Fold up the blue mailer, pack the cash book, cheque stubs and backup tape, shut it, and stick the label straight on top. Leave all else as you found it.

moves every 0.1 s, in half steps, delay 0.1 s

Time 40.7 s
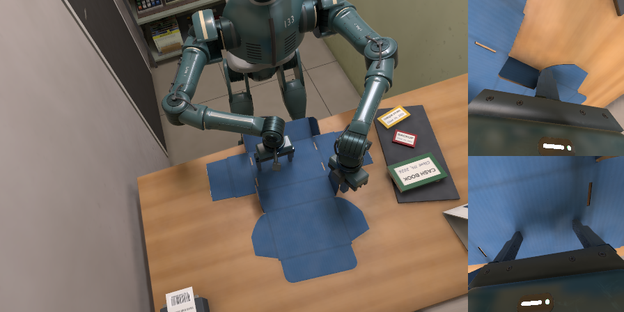C561 R504745369500600499403500474100e433685393 L556734339504598483552483416000e585674416

L493498518
L488488534
L485476541499502498500
L485470541495502496500
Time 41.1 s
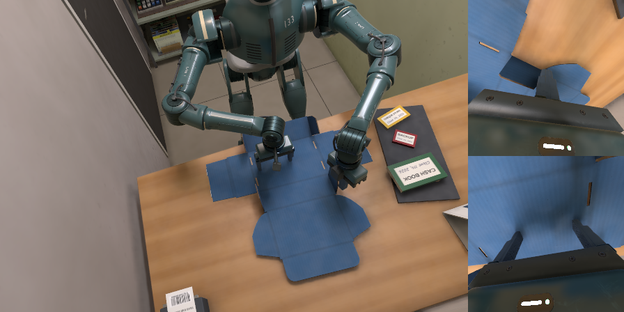C561 R504745370500600499404500473100e433685393 L555732342505598483552483416000e588672418

L489466538488500497500
R500502497500500500500 L502512489503500500500
R499502498500500500500 L509526471510500503500
hold
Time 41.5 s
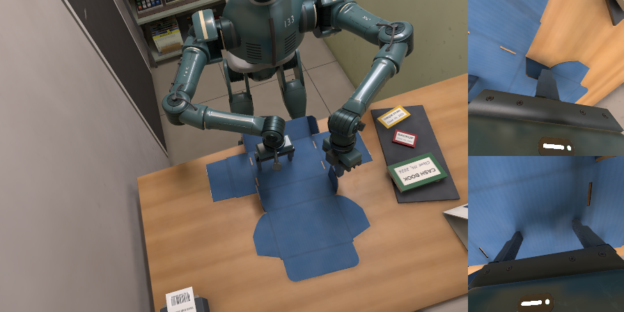C561 R504745370499600499404499473100e434685392 L554728347506598479551479417000e593668421

R498502501
hold
L502506493500502500500
R500508500 L511512474502508499500
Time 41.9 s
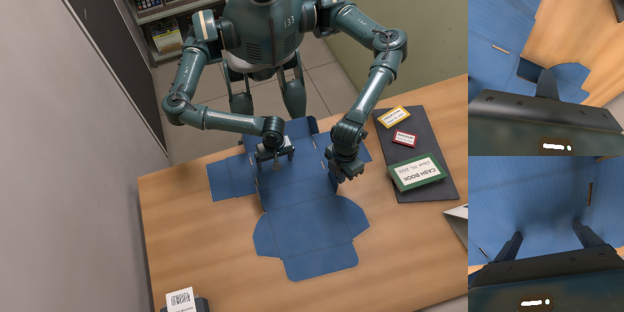C561 R504745370500600499404500473100e433685393 L554730345505598482551482416000e591670419

R500516500 L512518459503512500500
R499522498503500500500 L499522456
R500526500 L489524466
L489516478
